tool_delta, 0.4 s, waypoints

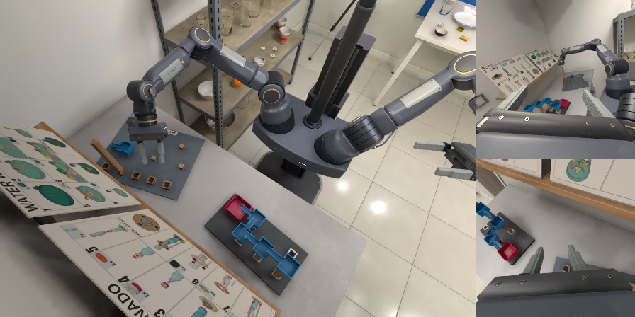R -257 733 428, 8 76 -65, -100 8 -2, 48. L 530 546 343, -99 7 13, 15 39 91, 110. Base. Camera 1021, 3 86 51, 100 -4 0

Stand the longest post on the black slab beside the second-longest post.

R437625444484518520500 L500500500 B500500500
